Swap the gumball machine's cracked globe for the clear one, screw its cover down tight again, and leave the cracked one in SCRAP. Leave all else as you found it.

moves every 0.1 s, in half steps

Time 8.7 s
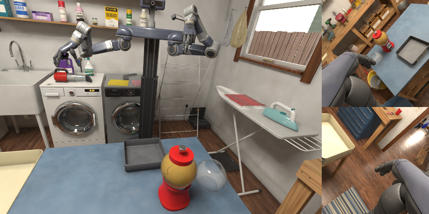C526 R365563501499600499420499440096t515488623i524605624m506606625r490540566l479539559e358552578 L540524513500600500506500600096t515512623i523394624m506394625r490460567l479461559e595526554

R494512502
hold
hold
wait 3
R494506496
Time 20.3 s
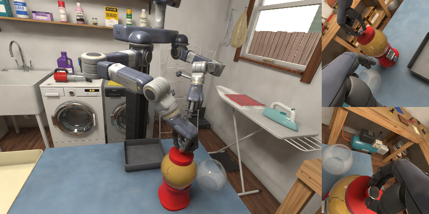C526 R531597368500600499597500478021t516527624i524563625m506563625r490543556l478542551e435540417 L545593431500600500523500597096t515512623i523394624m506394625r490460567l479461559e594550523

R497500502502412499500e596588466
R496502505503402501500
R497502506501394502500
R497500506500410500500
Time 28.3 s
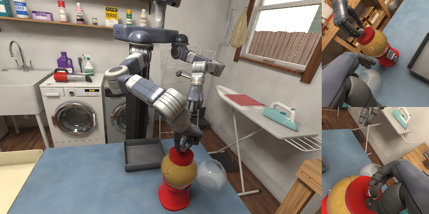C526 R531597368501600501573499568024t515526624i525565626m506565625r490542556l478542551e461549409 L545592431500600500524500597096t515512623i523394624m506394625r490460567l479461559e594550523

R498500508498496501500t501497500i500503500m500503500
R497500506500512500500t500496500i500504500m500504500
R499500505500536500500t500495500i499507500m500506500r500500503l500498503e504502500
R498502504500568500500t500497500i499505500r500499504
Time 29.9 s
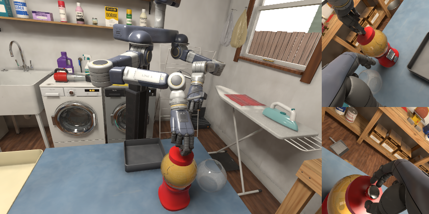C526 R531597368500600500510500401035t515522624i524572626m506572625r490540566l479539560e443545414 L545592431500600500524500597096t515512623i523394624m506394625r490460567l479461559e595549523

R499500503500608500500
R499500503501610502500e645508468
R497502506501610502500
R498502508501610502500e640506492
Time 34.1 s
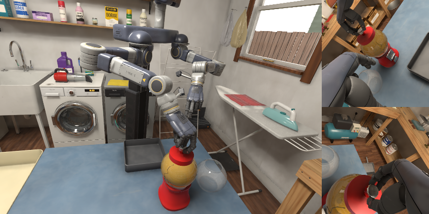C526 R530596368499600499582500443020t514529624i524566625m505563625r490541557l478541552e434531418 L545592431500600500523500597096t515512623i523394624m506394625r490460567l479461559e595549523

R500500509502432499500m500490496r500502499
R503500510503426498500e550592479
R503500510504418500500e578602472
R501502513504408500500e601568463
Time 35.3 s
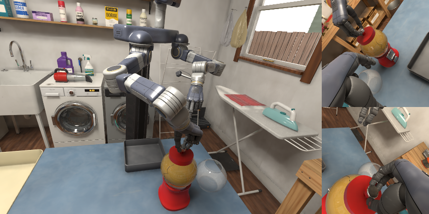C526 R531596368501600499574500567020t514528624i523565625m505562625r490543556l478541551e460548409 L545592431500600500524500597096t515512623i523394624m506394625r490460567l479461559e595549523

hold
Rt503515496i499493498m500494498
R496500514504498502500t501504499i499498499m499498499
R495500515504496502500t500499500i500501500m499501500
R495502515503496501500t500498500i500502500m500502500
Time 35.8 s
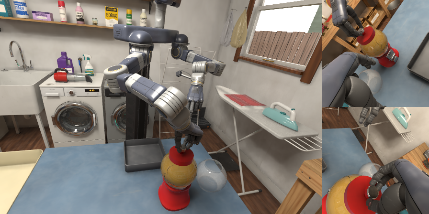C526 R531596368500600500573500568023t513526624i523565625m505563625r490543556l478541551e460548409 L545593431500600500524500597096t515512623i523394624m506394625r490460567l479461559e595549523

R496502514503502501500t501498500i500504501m500503500
R497500511503520501500t501497499i500505500m500505499
R497500506500544500500t502496500i500504500m501508500r500499502l500499504
R498502504500574500500m501506500r500498506l500499503e463514512
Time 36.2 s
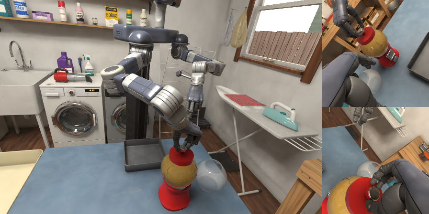C526 R530596369500600500583500556032t514523624i523570625m505569625r490543556l478541552e455550410 L545592431500600500524500597096t515512623i523394624m506394625r490460567l479461559e595549523

R498500504500596500500t501499500r500498504l501497504
R499500505500600500500r500497504l501499504e454506520
R499498507499594498500t500501500r500498503l501499504e467488512
R500498504499586498500r500499503
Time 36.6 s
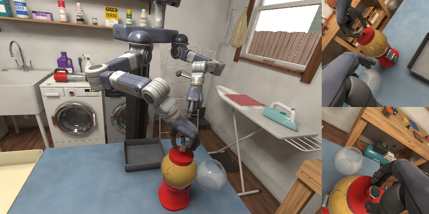C526 R530596369499600500599501487035t515522624i523571625m506572625r490539562l479539557e438550417 L545592431500600500524500597096t515512623i523394624m506394625r490460567l479461559e595549523

R500500504501580497500l500500502
R500500504501576497500r500500502
R498500504502576499500r500501502
R498500504500576500500
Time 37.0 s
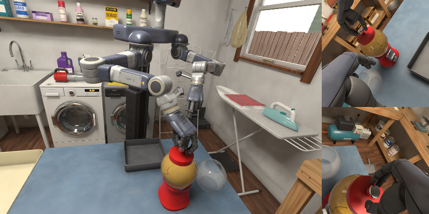C526 R530596369500600500575500434035t515522624i523571625m506572625r490539565l479539559e434544419 L545592431500600500523500597096t515512623i523394624m506394625r490460567l479461559e595549523

R500500504500578500500
R499500503500586500500
R499500503500594500500
R500500504500602500500e621506454
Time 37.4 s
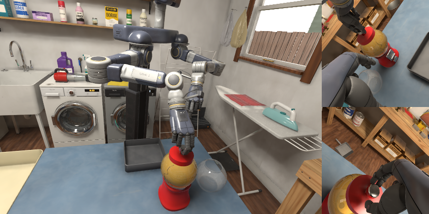C526 R530596369500600500529500404035t515522624i523571625m506572625r490540566l479539559e443543413 L545592431500600500524500597096t515512623i523394624m506394625r490460567l479461559e595549523

R499500503500608500500
R498500504500610500500e641510468
R497502506501610502500
R498502508503610501500e644510490
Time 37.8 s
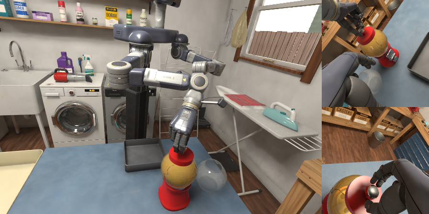C526 R531596368500600499442499418035t515522624i523571625m506572625r490540566l479539559e465544408 L545593431500600500524500597096t515512623i523394624m506394625r490460567l479461559e594549523

R497506511503610501500e639484497
R496502509503592501500e618462502
R497498506500564500500e594468507
R497498506500536500500
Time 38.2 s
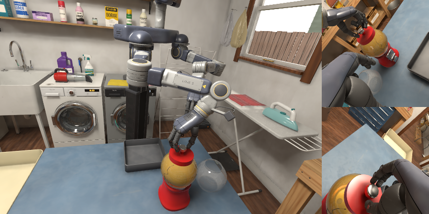C526 R531597369500600500404500473035t515522624i523571625m506572625r490540566l479539559e481538407 L546592431500600500524500597096t515512623i523394624m506394625r490460567l479461559e594548523

hold
hold
hold
R499500505500502500500t500501500i501499500m500499500e548494507
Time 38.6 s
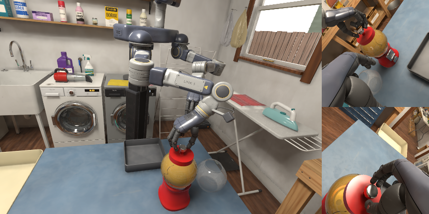C526 R530596369499600500402500478035t515522624i523571625m506572625r490540566l479539559e482538407 L545592431500600500524500597096t515512623i523394624m506394625r490460567l479461559e594548523

R499500505500504500500t500504500i501496500m500495500e546490508
R499498505499504498500e550494506
R497500506500504500500t500504500i500496500m500495500e546496508
R495500507500504500500t500503500i500496500m500495500
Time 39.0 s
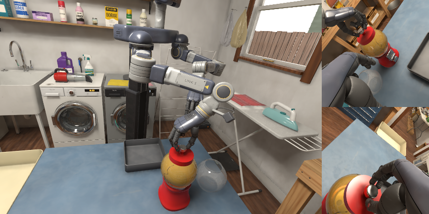C526 R530596369499600500402499482027t515526624i524568625m506567625r490540566l479539559e483535407 L545592431500600500523500597096t515512623i523394624m506394625r490460567l479461559e595549522

R497500506502504499500t500503500i500495500m500495500
R497500506502506499500t500498500i499500500m500495500
R498502508500502500500i499501500m500495500
R499502507500480500500t501504499i499497499m500499499
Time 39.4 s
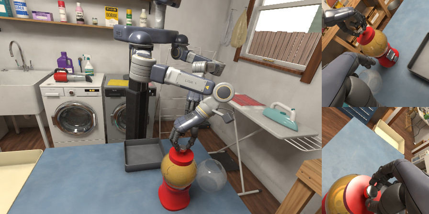C526 R530596369499600500401500484025t515525624i524567626m506563626r490540566l479539559e484535407 L545592431500600500524500597096t515512623i523394624m506394625r490460567l479461559e595549522

R499500505500456500500t501513497i499492498m500496497r500501498l500500498
R499500503499426498500t502520495i499489497m500493496r500500497l501500497e486488499
R501500502499402498500t502521494i499487496m500491496
R501500502499392498500t502517495i499488497m500492497r500500497l501501497e450478501
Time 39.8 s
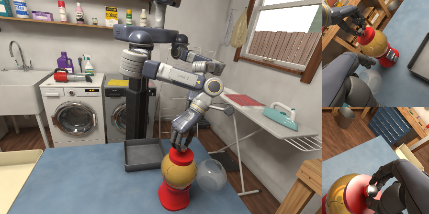C526 R530596369499600500423500437020t515529624i524566625m506562624r491540563l479539557e473531407 L545592431500600499524501597096t515512623i523394624m506394625r490460567l479461559e594549522

R501500502499390498500t502518494i498486496m500491496r500500497e440494504
R504500502500390500500l500500498
R505500504500392500500r500500497l500500498e430502515
R504500507501394497500l500500498
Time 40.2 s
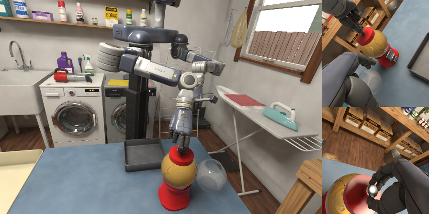C526 R530596369499600500495500400020t514529624i524566625m506562624r491540560l479540554e451528410 L545592431500600500524500597096t515512623i523394624m506394625r490460567l479461559e594549523

R502500508501396497500e446510519
R503500510501408497500t503518494m499491497r499501498l500501498
R503502510501422497500
R502502508502428499500
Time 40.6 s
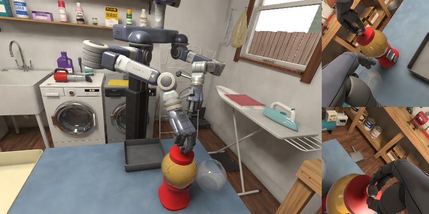C526 R530596369499600500560500420020t514529624i524566625m506562624r490541557l479541552e437529416 L545592431500600500524500597096t515512623i523394624m506394625r490460567l479461559e595549523

R499502507502430499500m500492497r500501499l500501499
R500502509501432497500
R500500509501432497500
R501500511502424499500t504519494r500501499e555582476
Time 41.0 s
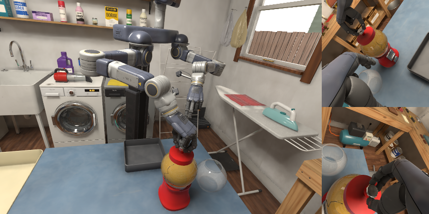C526 R530596368500600498592500461020t514529624i524566625m506561625r490542557l478541551e434538418 L545593431500600500523500597096t515512623i523394624m506394625r490460567l479461559e595549523

R501500511503416501500e582594470
R500502512504408500500
R499502514504398500500
R498502517503398501500
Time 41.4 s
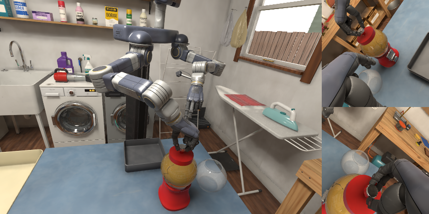C526 R531596368500600499596500529020t515529624i524566625m506561624r490542556l478542551e447551413 L546592431500600500523500597096t515512623i523394624m506394625r490460567l479461559e595549523

R496502518503418501500
R496500516504444500500
R495500515504472500500
hold
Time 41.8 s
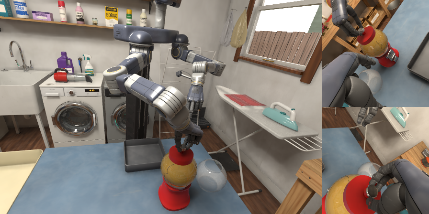C526 R531596368501600499574499567020t514529624i524565625m506561624r490542556l478542551e460549409 L546593431500600500523500597096t515512623i523394624m506394625r490460567l479461559e595549523

hold
hold
hold
R495502512502498503500t503513497i499492498m500496499
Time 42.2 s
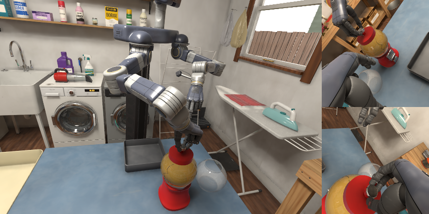C526 R531596368501600499574500567020t514529624i524565625m506561624r490542556l478542551e460549409 L545592431500600500524500597096t515512623i523394624m506394625r490460567l479461559e595549523

Rt501503500i500498500m500499500
R494502513503496501500t500499500i500501500m500501500
R494502513503498501500t500498500i500503500m500502500e551490492
R494502513503516501500t501497500i500504500m500503500e528492493
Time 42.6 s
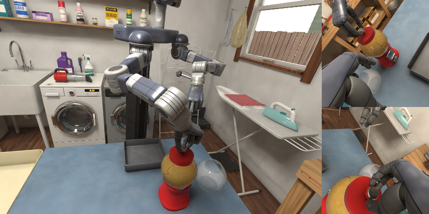C526 R531596369500600500573500568026t513524624i524567626m505564625r490542556l478542551e461548409 L545592431500600500524500597096t515512623i523394624m506394625r490460567l479461559e595549523

R494500510503542501500t502497500i500506500m500506500r500500501l500500501
R495500507500572500500t502496500i500504500m501508500r500500503l500499503
R498500504500596500500t501498500m501508500r500499504
R498500504502600499500m501504500r500498507l501498506e454510520
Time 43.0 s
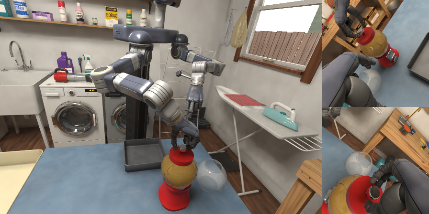C526 R530596369500600500599500516036t515521624i524572626m506572625r490542559l478541554e446552414 L545592431500600500524500597096t515512623i523394624m506394625r490460567l479461559e595549523

R500500504502594499500m500501500l500500504
R500498504499588498500m500499500r500500504e481476504
R501498506499580498500r500500502l500500502
R499500505499576498500r500500502e514478488
